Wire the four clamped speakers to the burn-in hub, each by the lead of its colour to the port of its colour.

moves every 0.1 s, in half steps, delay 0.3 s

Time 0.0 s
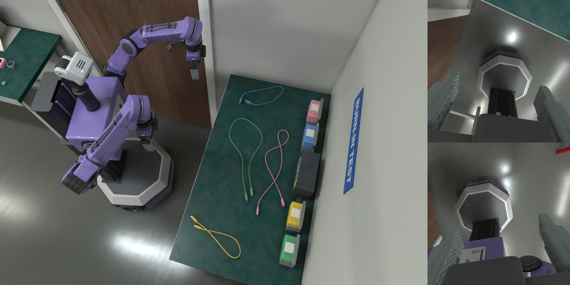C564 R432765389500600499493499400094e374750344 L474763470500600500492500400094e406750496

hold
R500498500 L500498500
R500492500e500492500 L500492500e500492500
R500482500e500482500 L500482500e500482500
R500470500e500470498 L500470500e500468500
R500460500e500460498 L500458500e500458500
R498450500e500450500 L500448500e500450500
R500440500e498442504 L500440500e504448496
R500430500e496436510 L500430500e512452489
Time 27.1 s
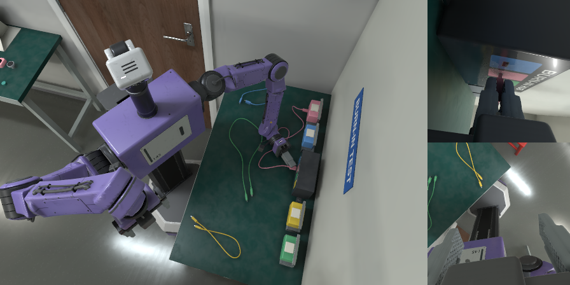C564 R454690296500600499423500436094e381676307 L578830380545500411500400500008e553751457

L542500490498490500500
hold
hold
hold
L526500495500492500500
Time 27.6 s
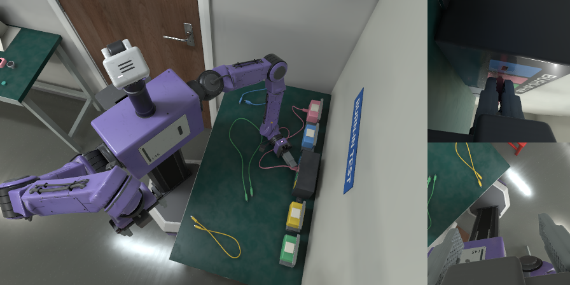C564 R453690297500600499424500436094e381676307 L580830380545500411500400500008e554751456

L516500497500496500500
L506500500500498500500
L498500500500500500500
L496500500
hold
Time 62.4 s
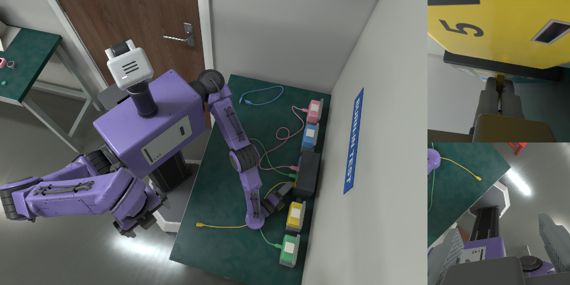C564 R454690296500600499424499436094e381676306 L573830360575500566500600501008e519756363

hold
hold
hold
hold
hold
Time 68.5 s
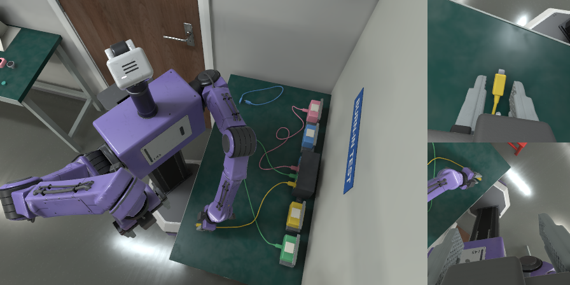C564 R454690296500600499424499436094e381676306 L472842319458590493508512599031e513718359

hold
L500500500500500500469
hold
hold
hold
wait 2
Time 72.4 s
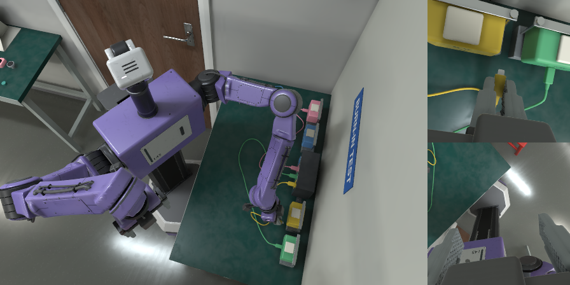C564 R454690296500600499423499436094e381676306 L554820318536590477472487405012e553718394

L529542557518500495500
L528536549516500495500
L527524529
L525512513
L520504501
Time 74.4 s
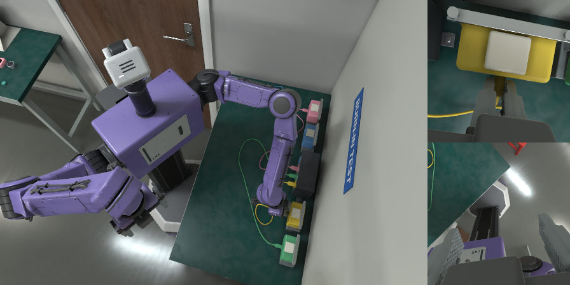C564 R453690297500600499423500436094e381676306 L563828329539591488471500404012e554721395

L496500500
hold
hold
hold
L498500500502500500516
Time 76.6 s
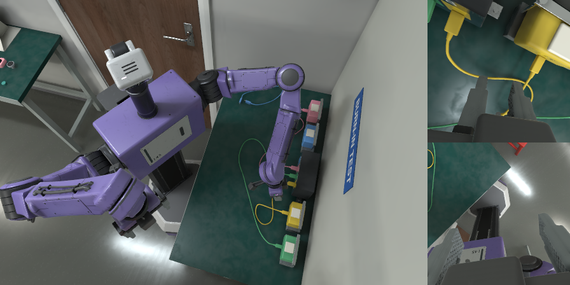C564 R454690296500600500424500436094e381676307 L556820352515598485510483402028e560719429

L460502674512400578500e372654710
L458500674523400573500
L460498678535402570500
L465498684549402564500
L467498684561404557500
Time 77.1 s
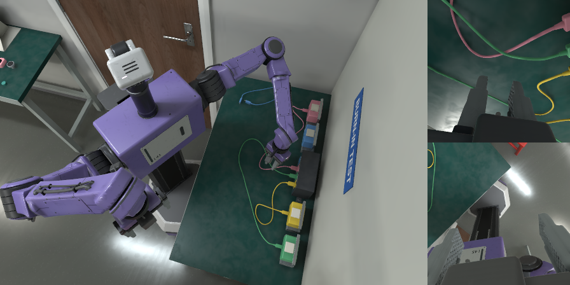C564 R454690296500600499423499436094e381676307 L550820386476595481573505431028e543744474

L469502686570406549500
L471506686580410542500
L473514685588414534500
L475520683593416526500
L474530681599420515500
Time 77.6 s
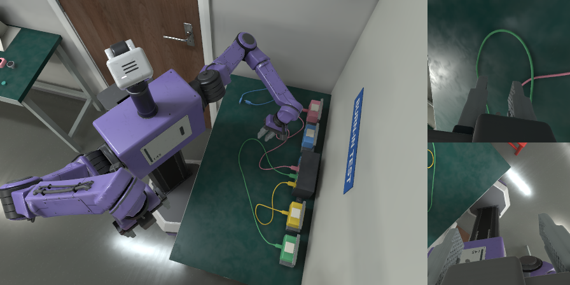C564 R454690296500600499423500436094e381676306 L543821421451587491587549497028e521751489

L476536679602426507500
L480542675604432499500
L482542665600440493500
L486538637584452490500
L489528603564466491500
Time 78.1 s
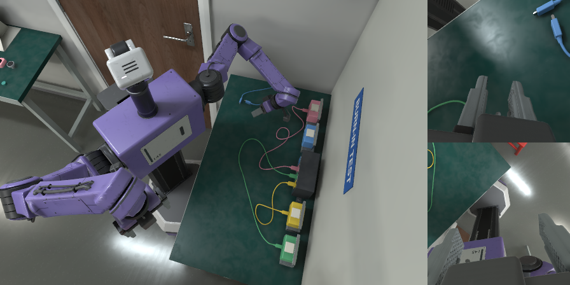C564 R454690296500600499424500436094e381676306 L539826455440579514563536568028e514744494

L495518562540480494500
L497508532
hold
hold
hold
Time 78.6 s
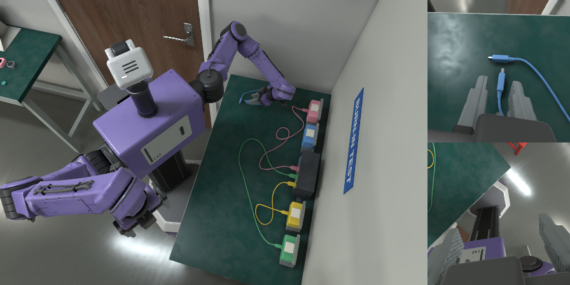C564 R454690296500600499424499436094e381676306 L536832474438572530545501589028e514742494

hold
L492510504
L486522509
L482540511
L482552511
L486550507
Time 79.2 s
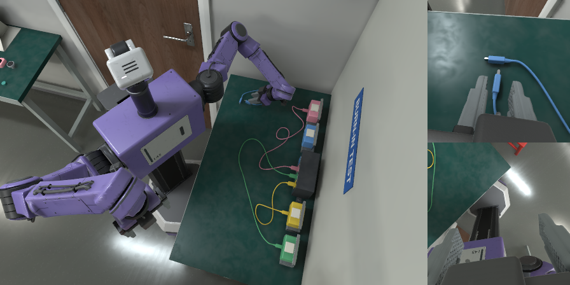C564 R454690296500600499423499436094e381676306 L536832475438572531545500589028e514743494

L492538504
L498522502e496518498
L500510500e494512500
L498504500500500498500e490508502
Le494500502
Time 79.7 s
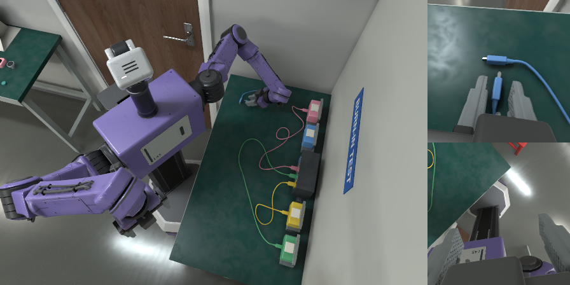C564 R454690296500600499424499436094e381676306 L533841476437571531545500589028e514747493

hold
hold
L502500500500500500472
hold
hold
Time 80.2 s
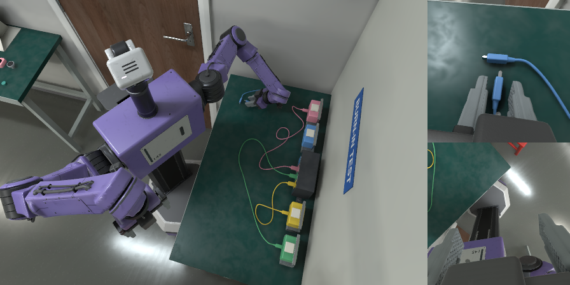C564 R454690296500600499423499436094e381676306 L533842476438572531545500589028e513747493

hold
hold
L500496500
L502488498500502498500
L514472495504510490500
L533458488507522478500
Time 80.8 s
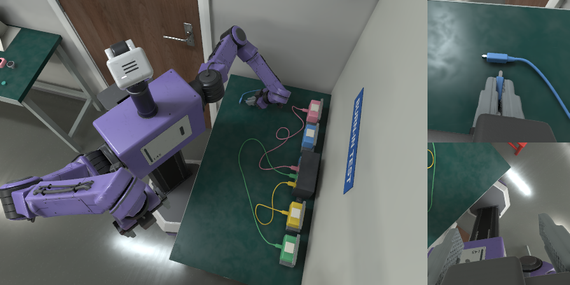C564 R454690296500600499423499436094e381676306 L533842476438572531545500589008e513747493

L563446479516540457500
L589440468521558441500
L610438459529574431500
L620440450533584424500
L621444438533590424500
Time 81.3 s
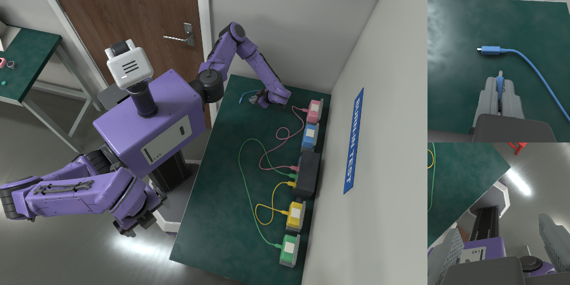C564 R454690296500600499423499436094e381676306 L541834474458579545558485580008e512742494

L619450428527594425500
L610458415519598427500
L598466403511602431500
L579474392501606436500
L565482381491610442500
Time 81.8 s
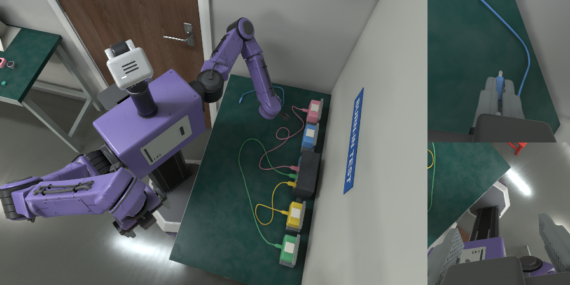C564 R454690296500600499423499436094e381676306 L564823463532570564573439531008e522734491

L546492372484614449500
L530498362478616453500
L515502355474616459500
L503504350472618465500
L497504346469618469500
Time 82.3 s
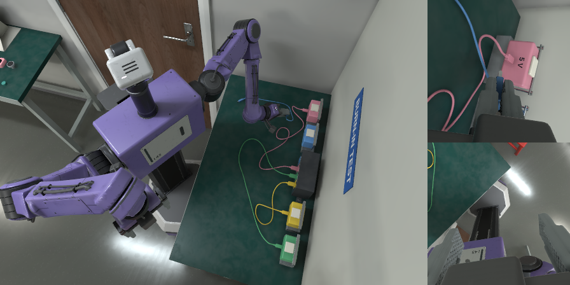C564 R454690296500600499424499436094e381676306 L578820440587546515548413489008e527732488

L489506344467618474500
L485504347465614474500
L483502357463606476500
L487500383465586480500
L490498412471562483500
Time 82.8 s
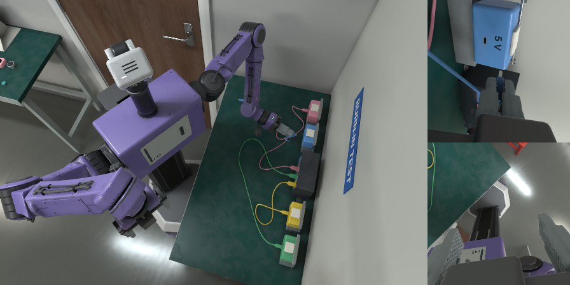C564 R454690296500600499423500436094e381676306 L578819410577521440515402485008e534734483

L493498446481536489500
L495498474492518494500
hold
hold
hold
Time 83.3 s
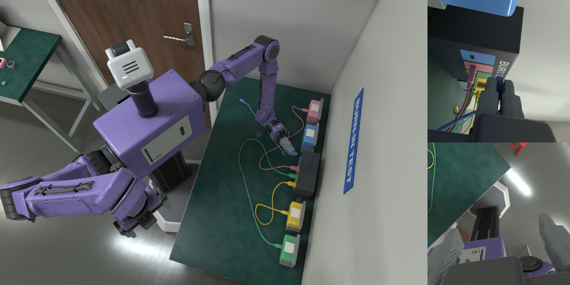C564 R455690296500600499424499436094e381676306 L576819393547500412500400500008e545741472

L502500500
hold
hold
hold
L502500500
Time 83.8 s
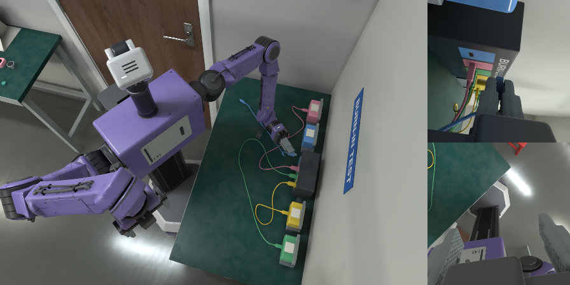C564 R454690296500600499423499436094e381676306 L576819393546500411500400500008e545741472

hold
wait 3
L502516496
L504534492
L507556486
L511564483
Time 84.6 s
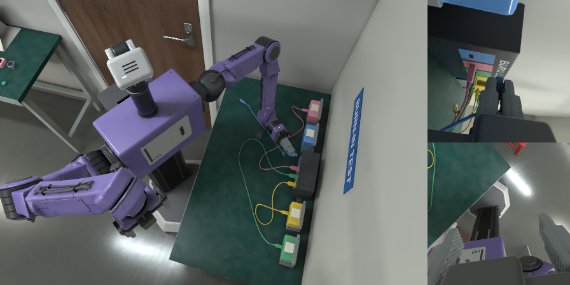C564 R454690296500600499424499436094e381676306 L576819393546500411500400500008e546741472

L517552485500498500500
L519530487
L520512491
L518502495
L518500497500498500500
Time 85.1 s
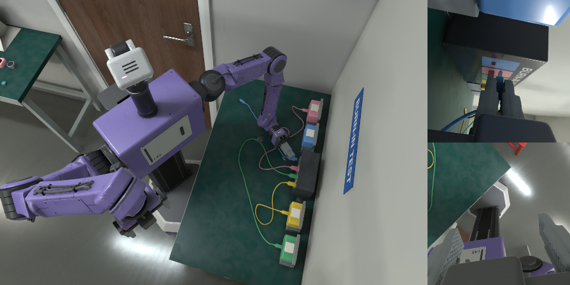C564 R455690296500600499423499436094e381676306 L579829390546500411500400500008e553748459

L522500499500496500500
L536500492500492500500
L549500488
L549500488
hold
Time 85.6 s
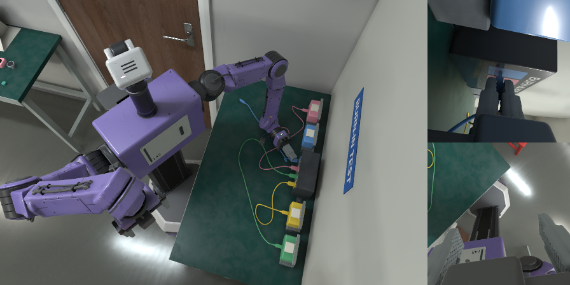C564 R453690296500600499424500436094e381676306 L580830389546500411500400500008e553748458

hold
hold
hold
L528500495
L518500497498492500500
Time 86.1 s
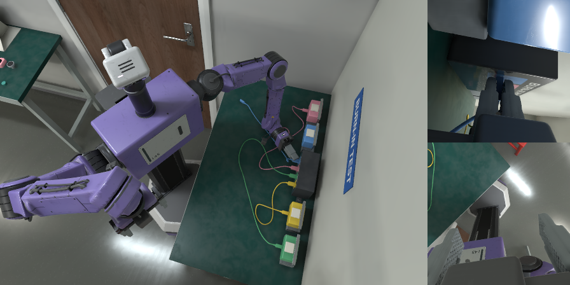C564 R453690297500600499424500436094e381676306 L582830389545501411500400500008e554749457

L508500500498494500500
L500500500500496500500
L498498500500498500500
hold
hold
hold
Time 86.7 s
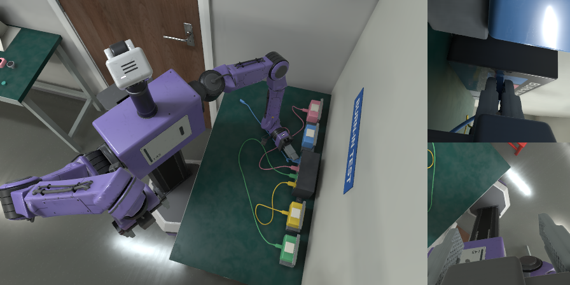C564 R454690296500600499423499436094e381676306 L582830389546500411500400500008e553748458

hold
L498500500500500500520
hold
hold
L500500500
hold
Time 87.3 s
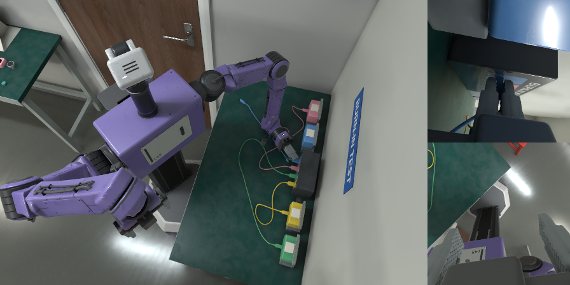C564 R454690296500600499423499436094e381676306 L582830389546500411500400500027e553748458

L500500502
L494498510
L485496525
L476480539
L468456548500498500500
L468436544502492506500
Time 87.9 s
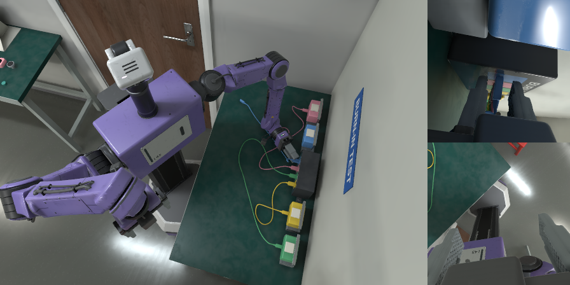C564 R454690296500600499424499436094e381676306 L582830389546500411500400500028e553748459

L475426531507482518500e416440620
L487436517511468530500e411442608
L496458506514452539500
L500480502514438545500
L500498502510426548500
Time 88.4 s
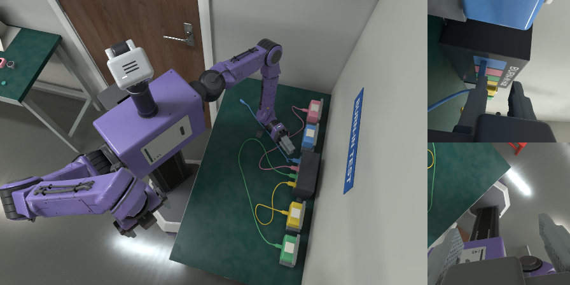C564 R454690296500600499424499436094e381676306 L576819397553507416507400497028e541739477

L496508508508418546500
L491514516508410542500
L481518531512406537500
L470520543516402535500
L459518562524402537500
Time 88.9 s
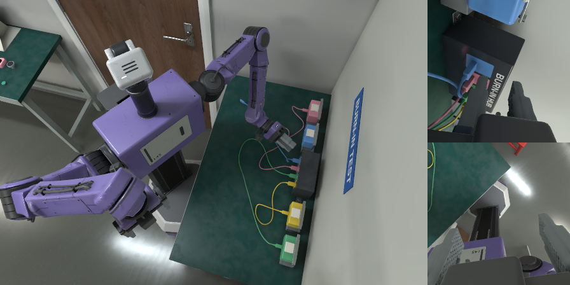C564 R454690296500600499423499436094e381676306 L577817398581530450537407503028e537737481

L444518579534400540500
L429516599542400548500
L413514618551404558500
L402514633553410570500
L397512643552416578500
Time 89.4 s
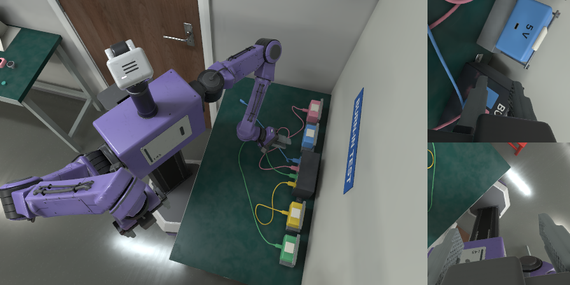C564 R454690296500600499424499436094e381676306 L570820408585553505551416518028e550741466

L397514651544424584500
L397516655532430587500
L401520657518436587500e405486609
L405526659502438582500e379484614
L411530658489438575500
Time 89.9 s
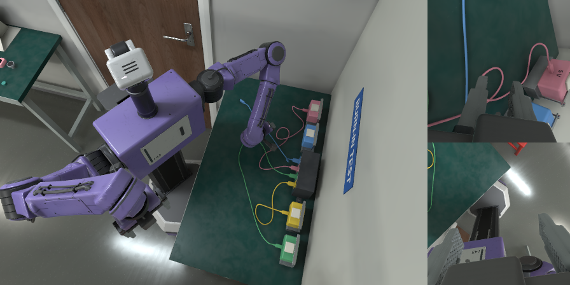C564 R454690296500600499424500436094e381676306 L552823433534571562574439528028e546740471

L419534656479438565500
L430532637474444553500
L445526607476456539500
L463518570481470525500
L480510537
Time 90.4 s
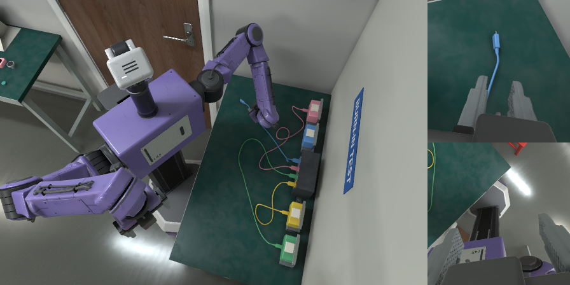C564 R454690296500600499423500436094e381676306 L534829464468573561577482561028e521737491

L493504516
hold
hold
hold
hold
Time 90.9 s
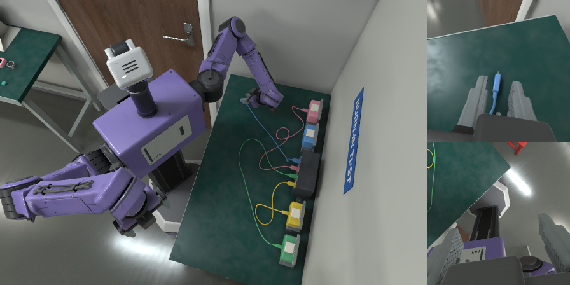C564 R454690296500600499423499436094e381676306 L528832475449572546567500574028e512737495

hold
L494510504
L490522508
L487540513
L487552515500500500500
L488550511
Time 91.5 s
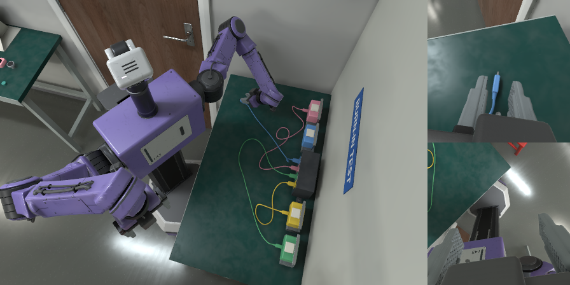C564 R454690296500600499424499436094e381676306 L528833476449572547567500574028e512737495

L494538506
L498522502
hold
hold
hold
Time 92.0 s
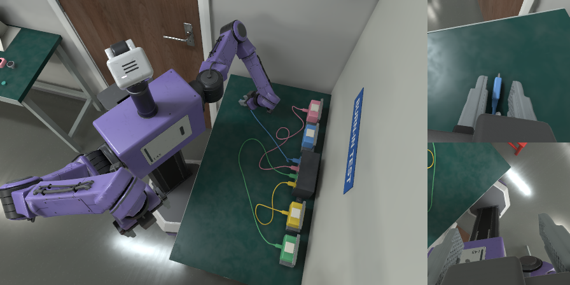C564 R454690296500600499424499436094e381676306 L526841478448572547567500574028e514741494

hold
L500500500500500500472
hold
hold
hold
hold
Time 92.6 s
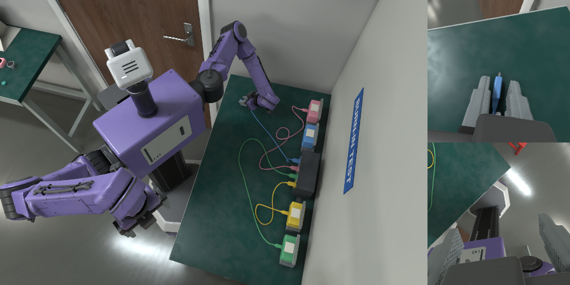C564 R454690296500600499423499436094e381676306 L526842478449572547567500574007e514741494

L500496500
L504488498502502498500
L514470493504514492500
L529454487509530484500
L555442477517556473500
L579438468524580463500
L604440455526598455500
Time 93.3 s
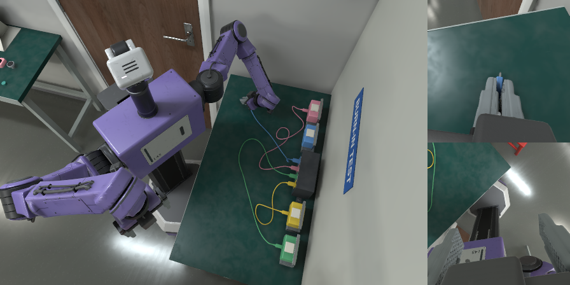C564 R454690296500600499424499436094e381676306 L527839478452573549570498572007e514739494

L617444442526606449500
L629452432517610445500
L633460424509612442500
L636468418499614440500
L634474414491614438500
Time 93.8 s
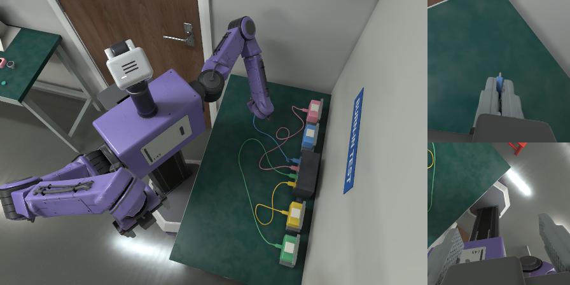C564 R454690296500600499423499436094e381676306 L544828471506569572592468523007e526731489

L628480408481614439500
L620484404473614443500
L604488405466612450500
L588492406460610458500
L566494413454606468500
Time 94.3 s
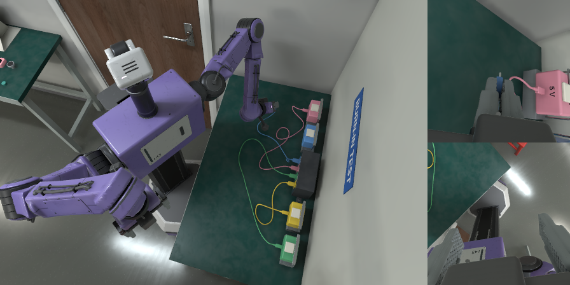C564 R454690296500600499424499436094e381676306 L573822453581549532559430459007e529727487

L546496420451602480500
L527498429447598490500
L513498435446594501500
L501498442442590505500
L494498448442586509500
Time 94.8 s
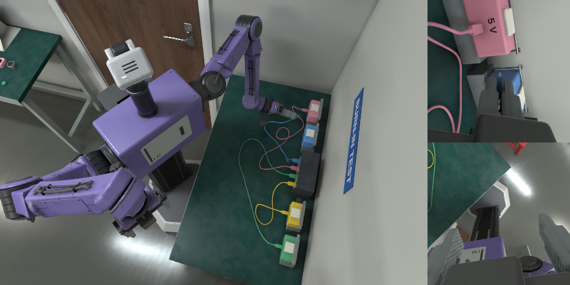C564 R454690296500600499423500436094e381676306 L586820437589528464512410459007e529726487

L488498459450570508500
L488498467460552506500
L491498480476530503500
hold
L498498496496506500500
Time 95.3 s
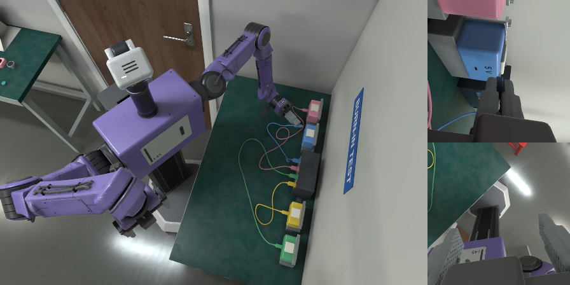C564 R454690296500600499424499436094e381676306 L587819427554506416500400492007e539735479

L500498498
hold
hold
L502516496
L504534492
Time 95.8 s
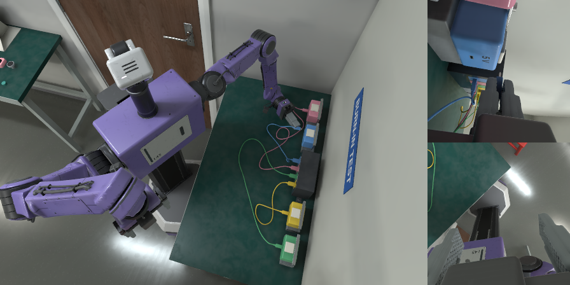C564 R454690296500600499423500436094e381676306 L586819425546500411500400500007e541737477

L507554486
L513562483
L517552483
L521532487
L520514491
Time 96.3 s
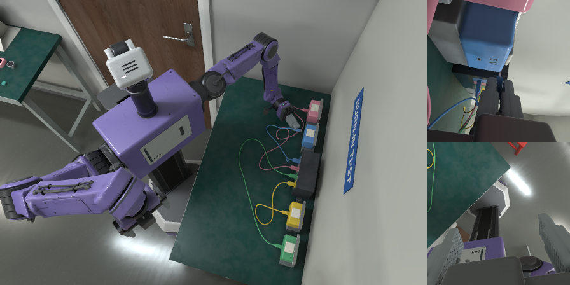C564 R454690296500600499424499436094e381676306 L587824424545500411500400500007e546743471

L516504493
L516500497500496500500
L524500499500494500500
L534500494500492500500
L544500490500490500500
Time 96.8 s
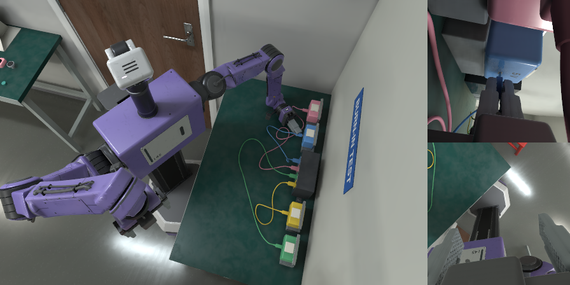C564 R454690296500600499424500436094e381676306 L590829422545500411500400500007e549747466

L545500488
hold
hold
hold
hold
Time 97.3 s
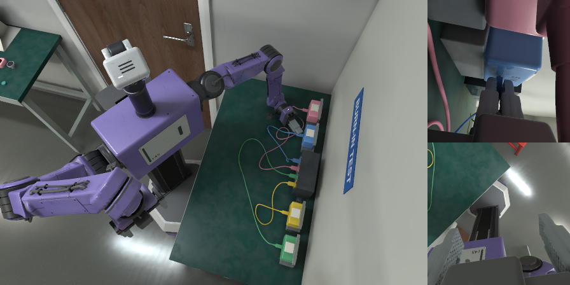C564 R452690296500600499424500436094e381676306 L591829421545501411500400499007e549748465

L528500495498492498500
L518500495498494498500
L508500500498496498500
L500500500498498500500
L498500500
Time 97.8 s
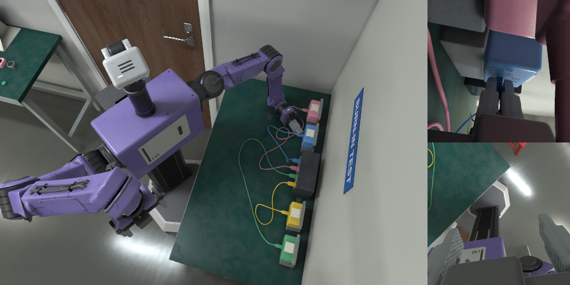C564 R453690296500600499424500436094e381676306 L591829421545500411500400500007e550748465

hold
hold
hold
L498500498502500500525
hold
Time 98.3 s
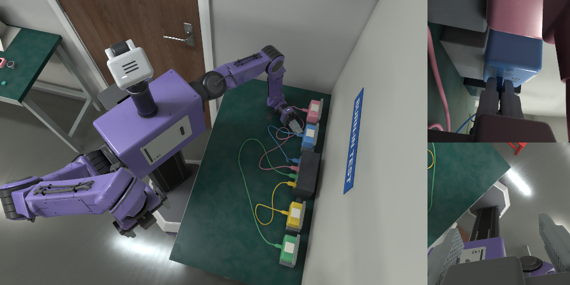C564 R454690296500600499423499436094e381676306 L591829421545499411500400500007e549747465

L500500500
hold
hold
hold
L498500504
L493498512
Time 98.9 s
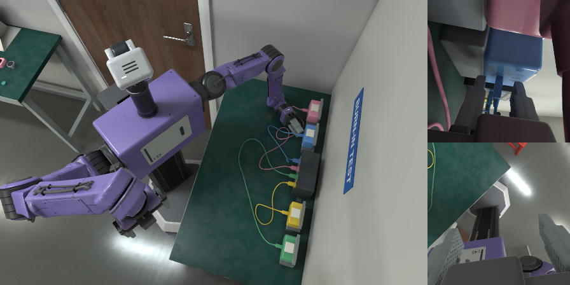C564 R454690296500600499423499436094e381676306 L591829421546500411500400500032e549747465

L485494525
L474478537
L466456546
L458424542
Re500500502 L450400534498500500500e422408592
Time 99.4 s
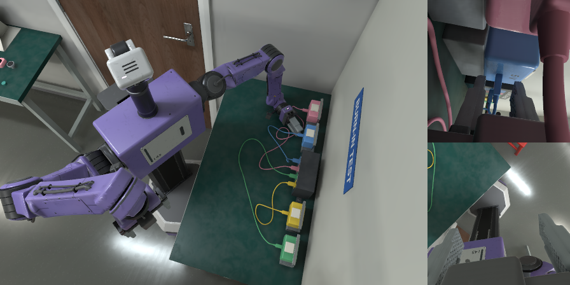C564 R454690296500600499423499436094e381676306 L589829424546500411500400499032e548746467

L439392521
L433396513
L438414505
L452438502
L470464501
